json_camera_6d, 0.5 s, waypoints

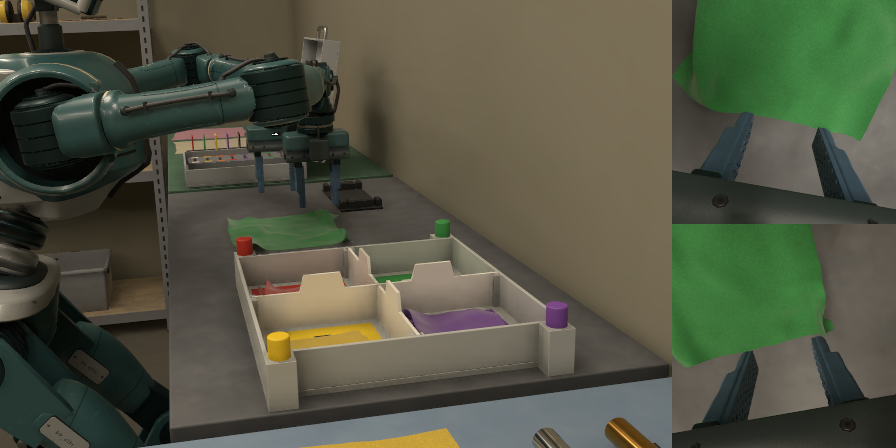R -31 -45 1433, 4 96 27, 98 -9 18, 49. L -118 -78 1616, 3 97 25, -98 7 -18, 53. Base. Camera 401, -4 -97 -25
{"right": {"position": [-0.031, -0.045, 1.433], "rotation": [-0.195, -0.256, 0.947, 0.980, -0.092, 0.176], "gripper": 0.049}, "left": {"position": [-0.118, -0.078, 1.616], "rotation": [0.194, 0.243, -0.950, -0.981, 0.075, -0.181], "gripper": 0.053}, "base": [0.000, 0.000, 0.000]}

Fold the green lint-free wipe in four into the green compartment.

{"right": {"position": [-0.090, -0.056, 1.422], "rotation": [-0.194, -0.257, 0.947, 0.980, -0.081, 0.179], "gripper": 0.049}, "left": {"position": [-0.128, -0.102, 1.601], "rotation": [0.194, 0.243, -0.950, -0.981, 0.073, -0.182], "gripper": 0.052}, "base": [0.000, 0.000, 0.000]}
